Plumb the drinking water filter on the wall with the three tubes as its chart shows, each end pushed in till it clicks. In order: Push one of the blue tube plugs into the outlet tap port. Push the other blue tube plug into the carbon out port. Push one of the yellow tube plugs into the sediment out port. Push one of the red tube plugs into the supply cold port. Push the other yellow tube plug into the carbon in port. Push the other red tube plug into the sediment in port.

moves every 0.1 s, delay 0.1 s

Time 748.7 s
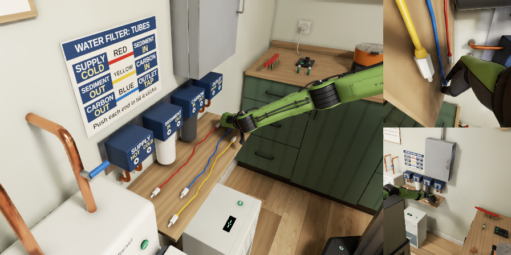C534 R547672504537562570412500547004t515533625i515560626m506544573r490541565e614604450

Rm500500497r500500497
R500500500m500500497r500500497
R500497500m500500497
R499493500502501499500m500500497r500500497
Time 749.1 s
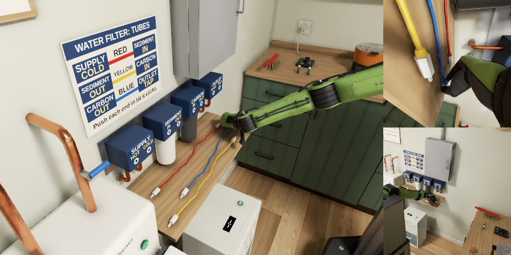C534 R547672504537561570412500547004t515533624i515560626m506544569r490541561e614604450

R499488500503502499500t501507498i502491497m500500497
R500489499t501505499i501494498m500500497r500501497
Rt501506498r500501499
R501498500501500500500m500501500r500501500
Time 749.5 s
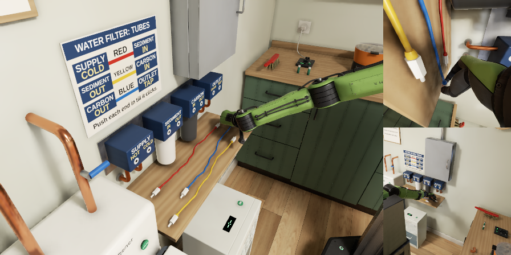C534 R547669504539559571413499548005t516532624i516559626m506544566r490542558e614603451

Rt500507498m500500501r500500501
hold
hold
hold
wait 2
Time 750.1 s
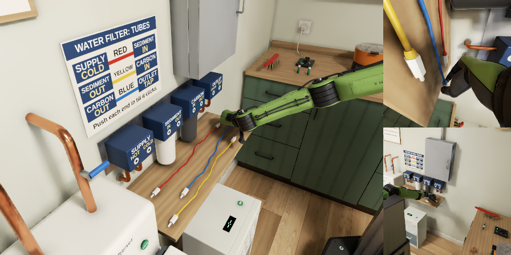C534 R547668505539559571412499548005t516532624i516560626m506544567r490542559e614603452

hold
R500493500502501499500t500511497i501490497m500500501r500500501
R500484501504501498500t501516495i503485495m500500499r500501500
R499474503507501496500t501519494i503482494m500500498r500501498
R499468504509499494500m500500497
R499461507512497491500r500501498
